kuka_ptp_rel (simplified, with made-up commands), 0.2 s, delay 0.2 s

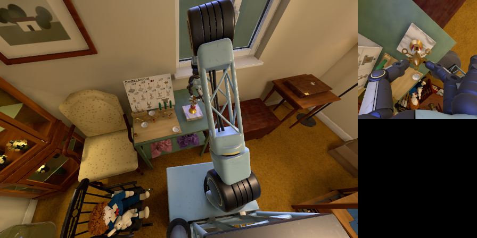R joints -12 40 -19 99 16 46 125, 741 -29 1021, -3 -2 -100, -76 -65 3, 39, tips 0 -32 176, 30 125 157, 0 30 178, -30 125 157. Torso joints 600. Base. Head -7 54. Camera 12 194 1741, 58 -7 -81, -13 -99 0

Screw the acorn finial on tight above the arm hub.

PTP_REL {A1 0.75, A2 1.30, A3 0.63, A4 -0.96, A5 0.25, A6 1.24, A7 -1.02}
GRIP(65.2)
SET_thumb({thumb_x 0.0, thumb_y -6.5, thumb_z 0.1})
SET_middle({middle_x 0.0, middle_y 6.8, middle_z 0.1})
